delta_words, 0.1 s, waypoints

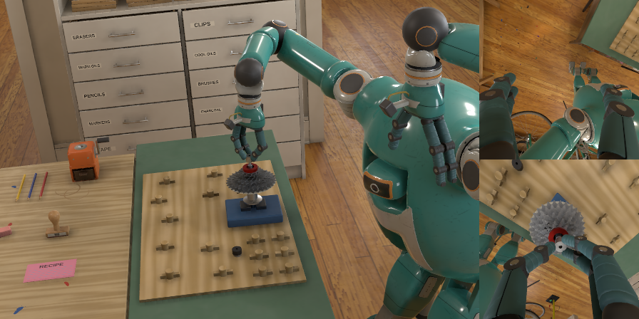R -38 891 1697, -6 100 5, -72 -8 69, 8, tips 0 -13 145, 12 12 146, -12 11 146. L 269 622 1127, 0 100 0, -42 0 91, 126, tips 0 75 145, 12 -74 147, -12 -74 147. Base. Camera 1092, -3 47 88, 100 7 0

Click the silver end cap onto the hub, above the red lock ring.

R down 7 tipaway 0 close 8t500509497i500495498m500493498 L away 1 tipaway 0 B500500500
